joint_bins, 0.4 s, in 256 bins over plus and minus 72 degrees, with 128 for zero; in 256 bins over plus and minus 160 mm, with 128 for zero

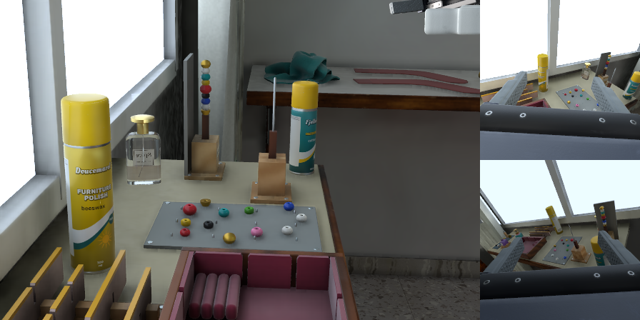R joints 76 -3 -5 140 65 93 39, 277 -301 310, 84 54 -7, 51 -82 -28, 110. L joints 33 -2 -18 137 86 72 28, 380 277 326, 85 -53 -8, -53 -85 -2, 96. Torso joints 498. Camera 561 888 374, 2 -96 -29, -100 -3 2

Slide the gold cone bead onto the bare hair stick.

128 128 128 128 128 128 128 255 115 146 140 116 136 111 144 62 128
